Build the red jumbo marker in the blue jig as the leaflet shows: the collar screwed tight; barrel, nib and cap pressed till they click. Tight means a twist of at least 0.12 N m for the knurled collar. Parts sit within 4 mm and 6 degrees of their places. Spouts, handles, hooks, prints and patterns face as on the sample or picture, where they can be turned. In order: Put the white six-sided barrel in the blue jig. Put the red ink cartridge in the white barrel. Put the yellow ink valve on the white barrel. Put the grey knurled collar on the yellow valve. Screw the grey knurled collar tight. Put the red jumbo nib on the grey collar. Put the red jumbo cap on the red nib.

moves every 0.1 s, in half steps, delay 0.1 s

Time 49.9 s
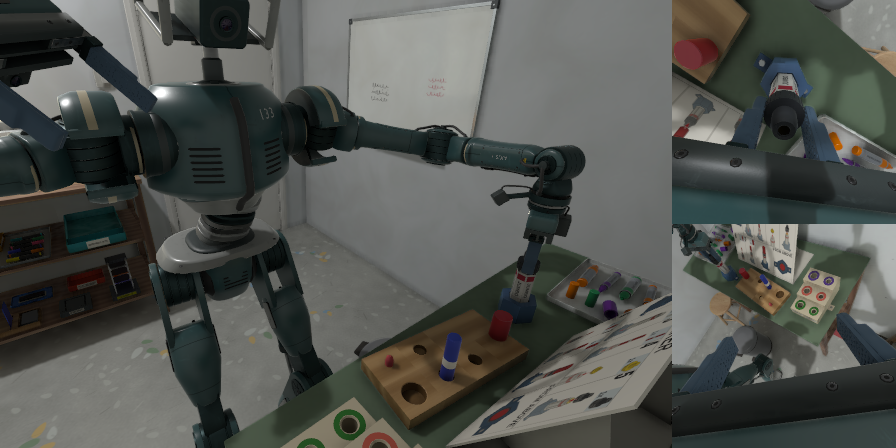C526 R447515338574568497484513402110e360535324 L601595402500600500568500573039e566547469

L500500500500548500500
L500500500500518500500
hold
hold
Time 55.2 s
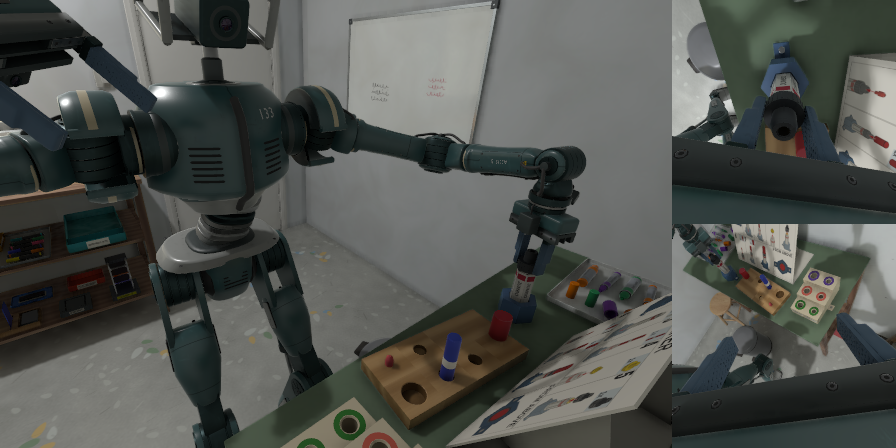C526 R447515338574568497484513402110e360535324 L600596402500600501508501400040e565552468

L500500498500618500500
L500500498500618500500
L500500498500616500500
L500500500498616500500
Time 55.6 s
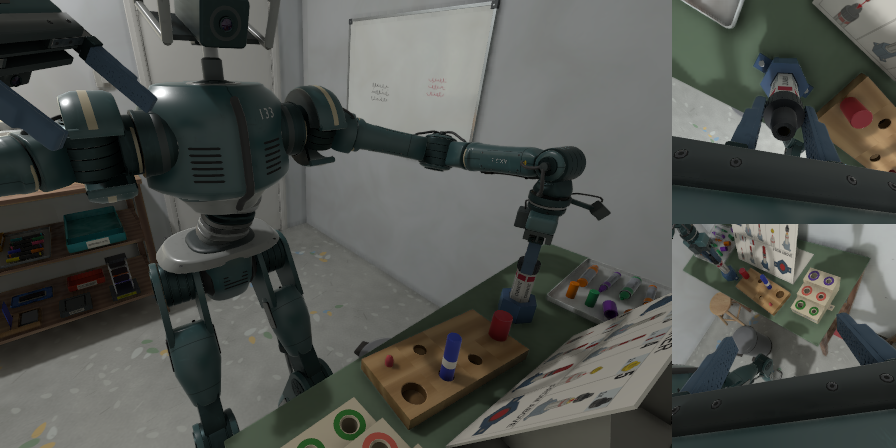C526 R447515338574568497484513402110e360535324 L601596402500600501427501432040e566551468

L500500500498616502500
L500500498500616502500
L498500498500618500500
L498500500500618500500
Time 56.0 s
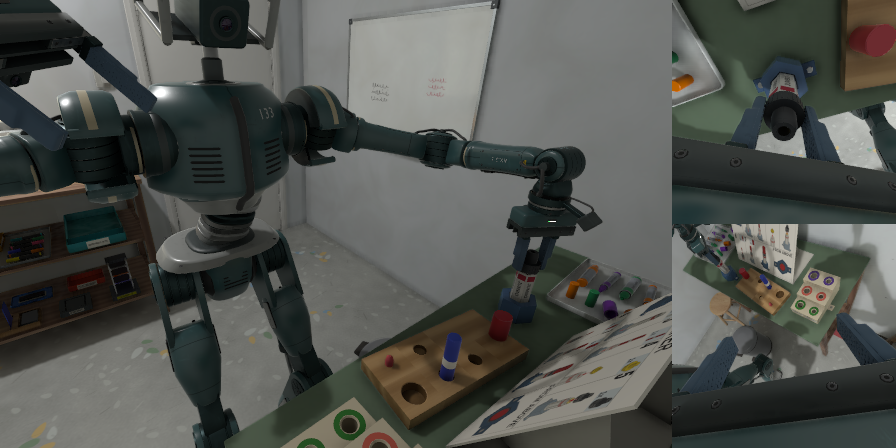C526 R447515338574568497484513402110e360535324 L601596402500600501401500513040e566550468

L498500500500618502500
L498500500500618502500
L498500500500618500500
L498500500500618500500
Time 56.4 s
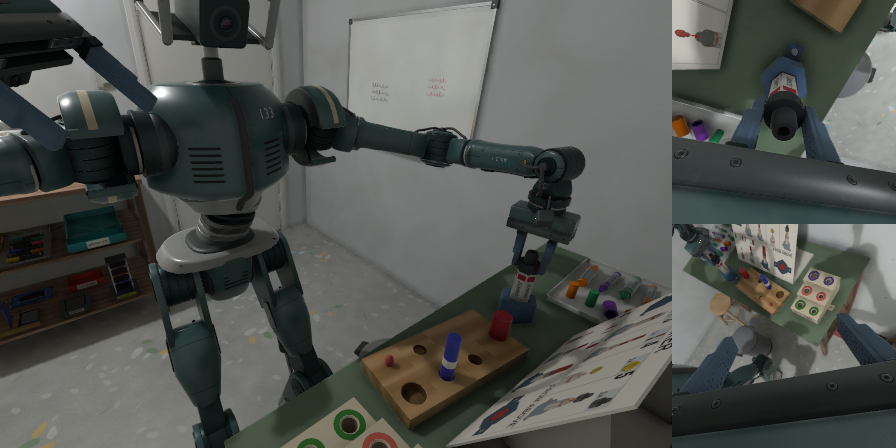C526 R447515338574568497484513402110e360535324 L601596402501600500448500586040e566549469

L498500500500618500500
L498500500500618500500
L498500500500618500500
L500500500500610500500
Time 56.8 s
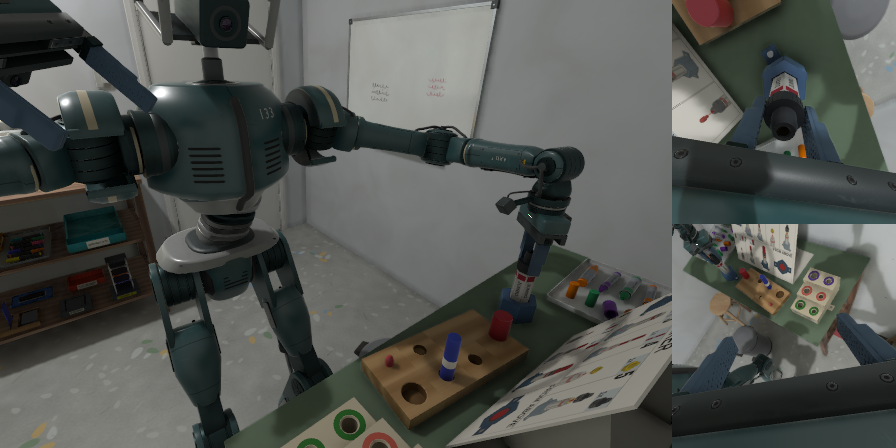C526 R447515338574568497484513402110e360535324 L601596402501600500534500594040e566548469

L500500500500592500500
L500500500500566500500
L500500500500532500500
hold
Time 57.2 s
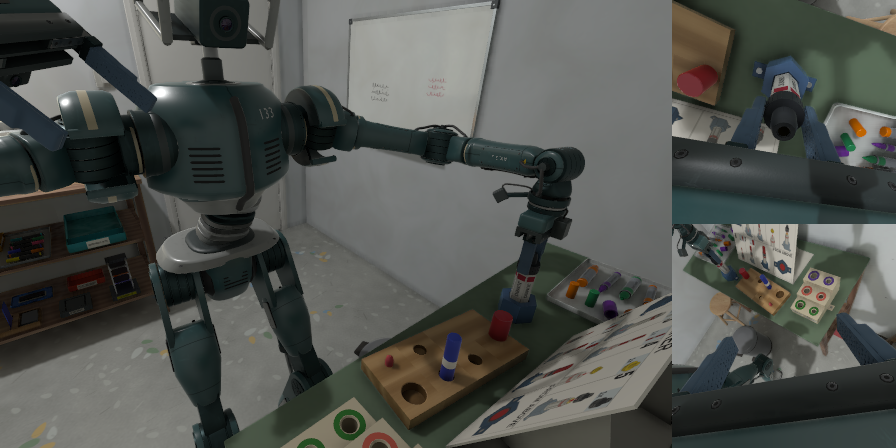C526 R447515338574568497484513402110e359535324 L601596402500600500582500558040e566547469

hold
L500500500500500500510
hold
hold
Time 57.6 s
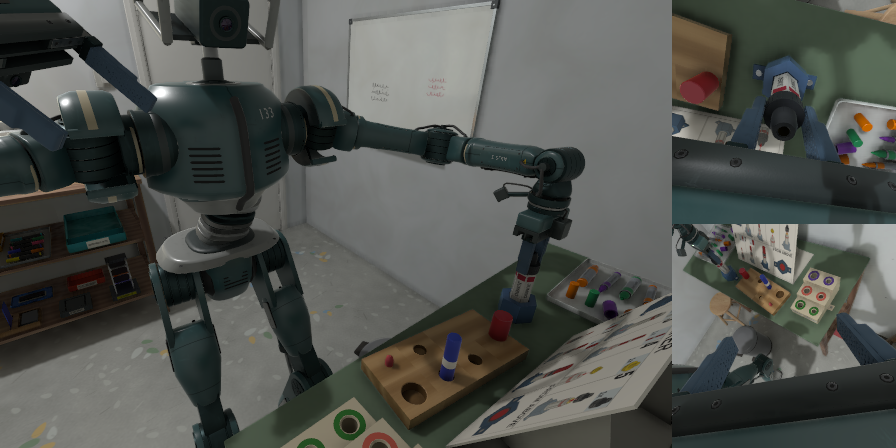C526 R447515338574568497484513402110e359535324 L601596402500600500582500557047e566547469

hold
L500500500500498500500
L500500502500476500500
L500500502500446500500
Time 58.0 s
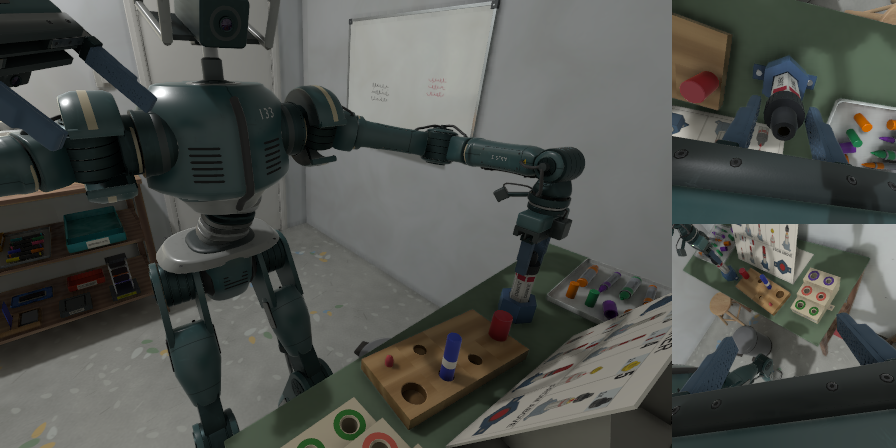C526 R447515338574568497484513402110e360535324 L601596402500600500578500563050e566548469

L500500500500418502500
L500500498500396502500
L500500500500384500500
L500500500500384500500
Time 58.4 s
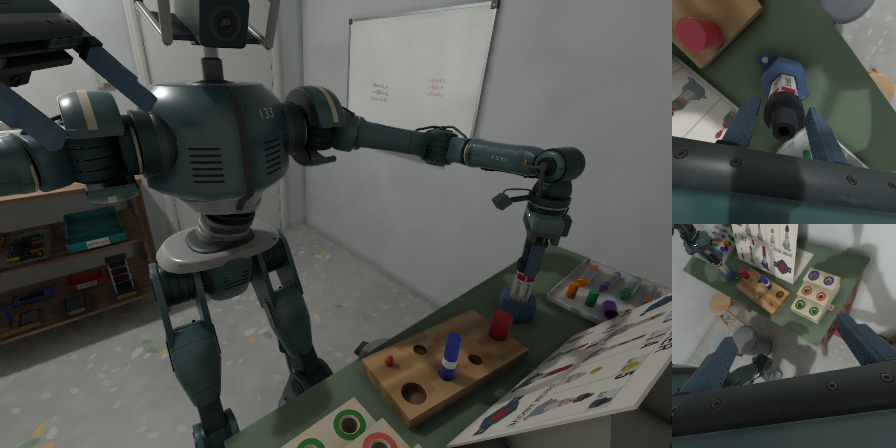C526 R447515338574568497484513402110e360535324 L601596402500600500516500599050e566548469

L500500500500382500500
L500500500500382500500
L500500500500382502500
L500500500500382502500
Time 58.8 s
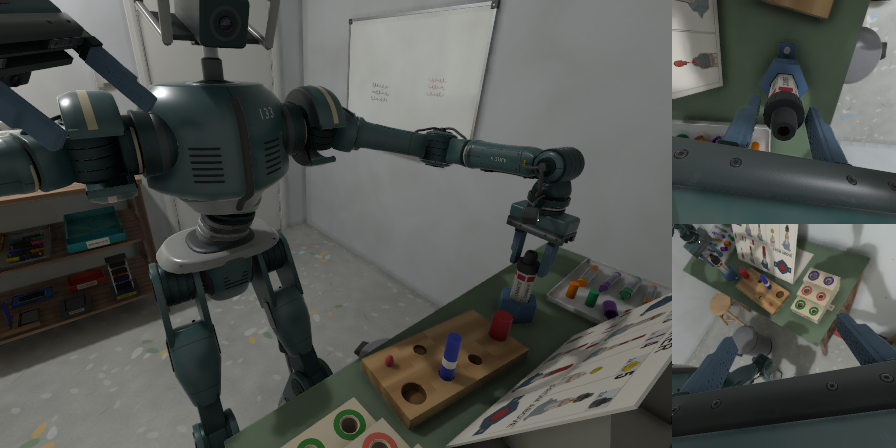C526 R447515338574568497484513402110e360535324 L601596402500600500433500574050e566549468

L500500500500382500500
L500500500500382500500
L500500500500382500500
L500500500500382500500
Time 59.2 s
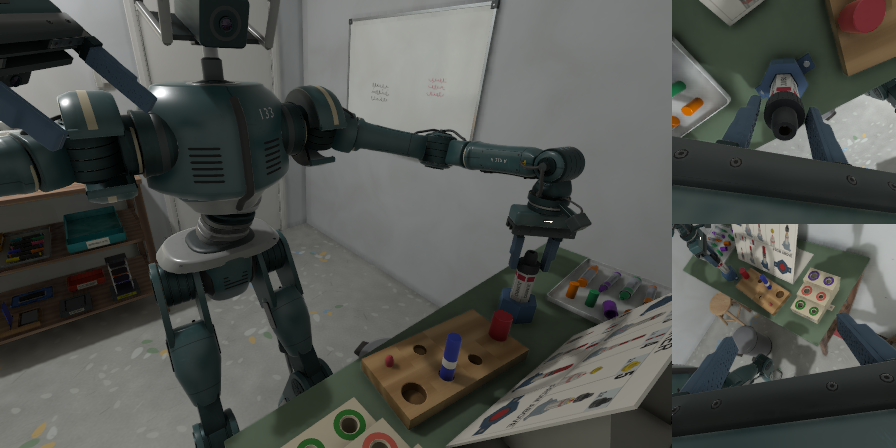C526 R447515338574568497484513402110e360535324 L601596402500600501400500494050e566551468

L500500500500382500500
L500500500500382502500
L500500500500384502500
L500500500500384500500
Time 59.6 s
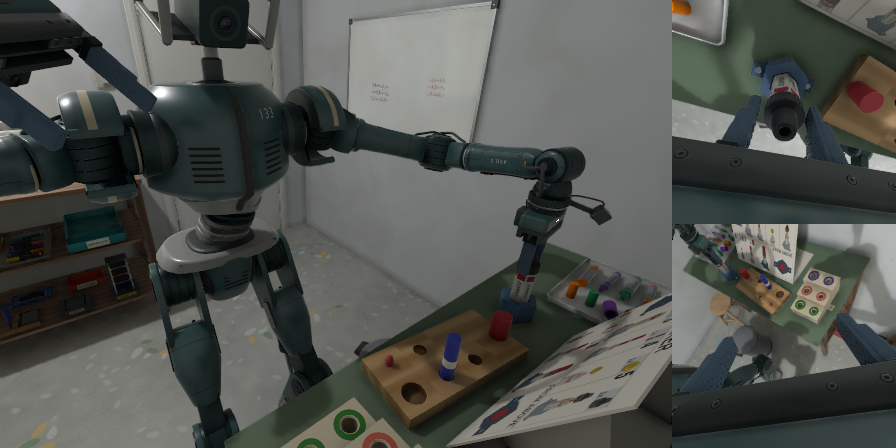C526 R447515338574568497484513402110e360535324 L601596402500600500442500419050e565552468

L500500500502382500500
L500500500500382500500
L500500500500382500500e500500500
L500500500500382502500
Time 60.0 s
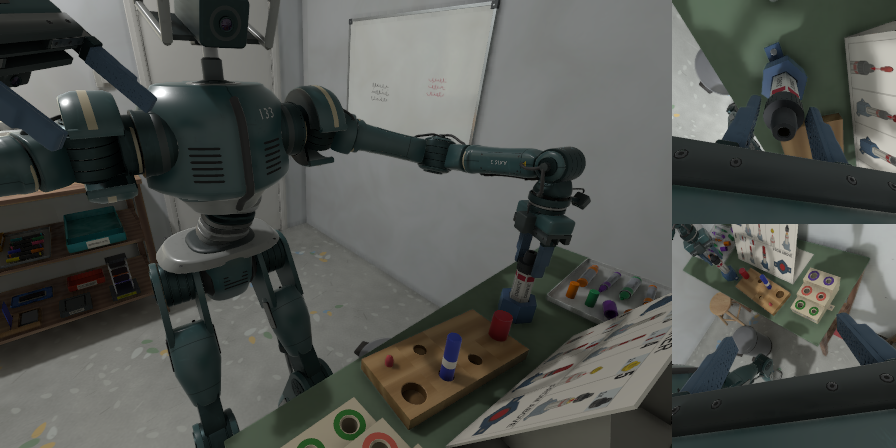C526 R447515338574568497484513402110e359535324 L601596402500600501527501404050e565553467

L500500500500382502500
L500502500500382500500
L500500500502382500500
L500500500500382502500
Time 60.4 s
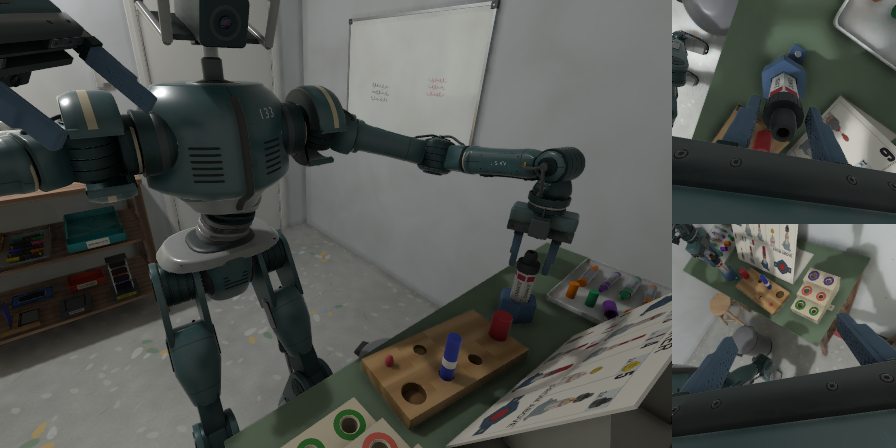C526 R447515338574568497484513402110e359535324 L601596402499600500592501462050e565554467

L500500500500400500500
L500500500500420500485
L500500500500450500500
L500500500
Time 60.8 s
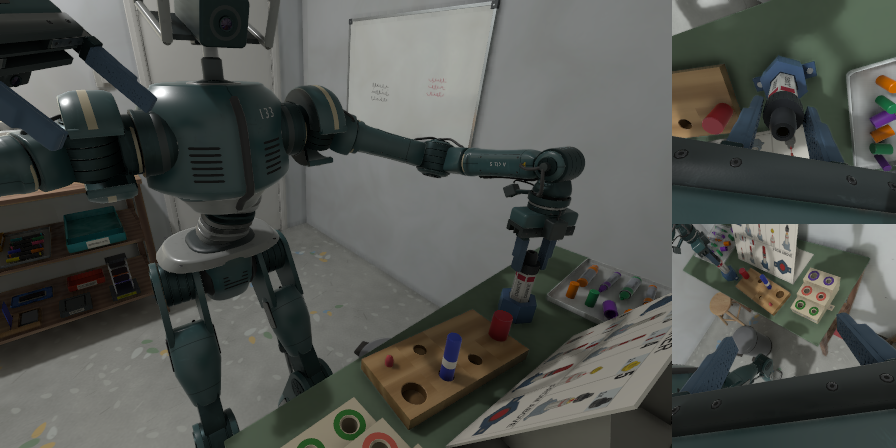C526 R446515338574568497484513402110e359535324 L601596402500600500598500520040e565555467

hold
L500500500500502500500
L500500500500524500500
L500500500500554500500
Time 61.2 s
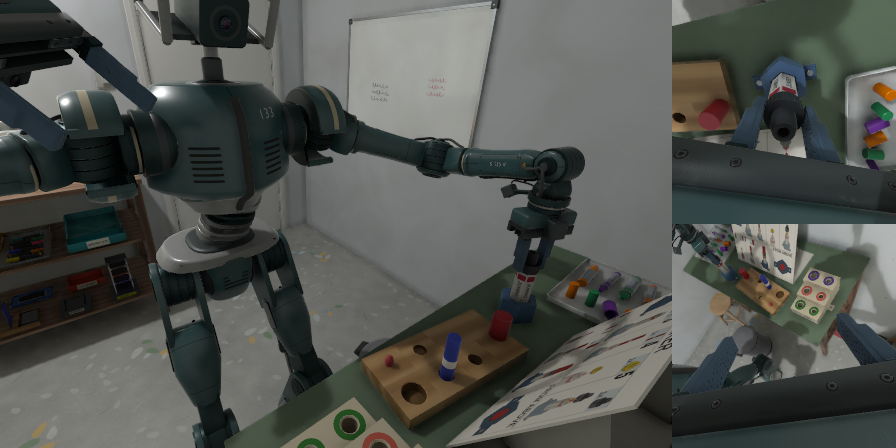C526 R447515338574568497484513402110e359535324 L601596402500600500599500514040e565555467

L500500500500584500500
L500500500500604500500
L500500500500614500500
L500500500500618498500
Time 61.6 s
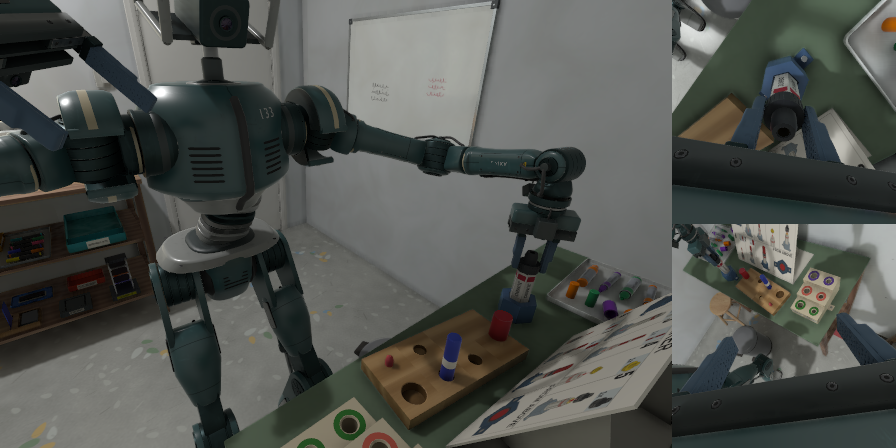C526 R447515338574568497484513402110e359535324 L601596402499600500583501444040e565554467

L500500500500618498500
L500500500500618500500
L500500500498618500500
L500500500498616500500
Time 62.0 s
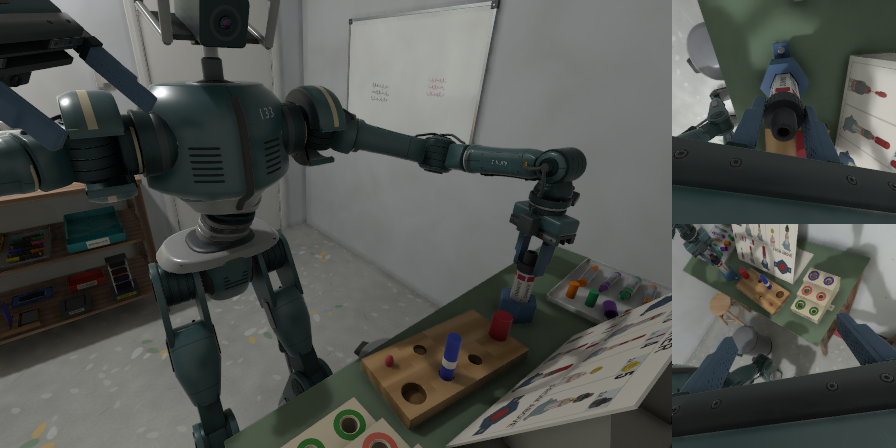C526 R447515338574568497484513402110e359535324 L601596402499600501508501400040e565552467

L500500500498618500500
L500500500498618500500
L500500500500618500500
L500500500500616500500
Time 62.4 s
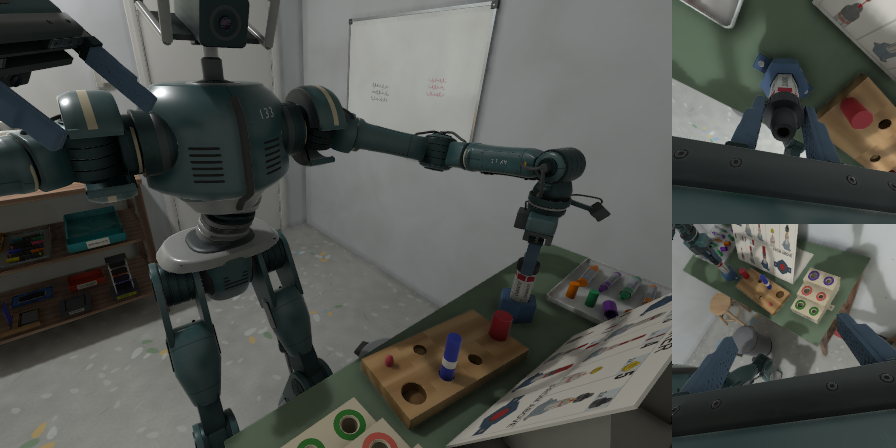C526 R447515338574568497484513402110e359535324 L601596402500600501427501431040e566551468

L500500500498618500500
L500500500498618500500
L500500500500616500500
L500500498500618500500
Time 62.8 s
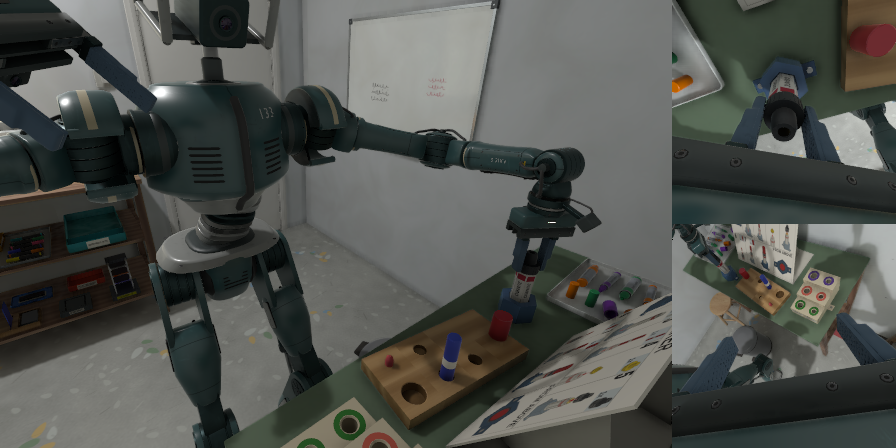C526 R447515338574568497484513402110e359535324 L601597402501600501401500514040e566550468

L500500498500618500500
L498500500500618500500
L498500500500616500500
L498500500500616502500
